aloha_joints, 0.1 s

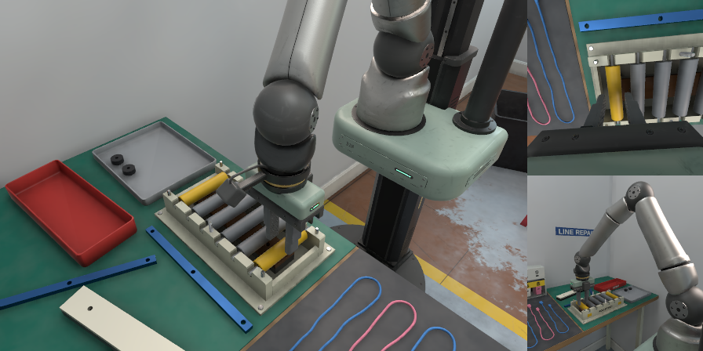R joints 0 26 16 114 -10 41 21, 487 105 67, 0 0 -100, 2 -100 0, 30. Torso joints 462. Base. Camera 786 392 539, -52 -57 -64, -73 68 -1
[-0.006, 0.455, 0.271, 1.993, -0.182, 0.714, 0.372, 0.28, 0.462, 0.000, 0.000, 0.000]

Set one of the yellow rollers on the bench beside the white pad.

[-0.014, 0.494, 0.260, 1.994, -0.194, 0.682, 0.375, 0.28, 0.462, 0.000, 0.000, 0.000]
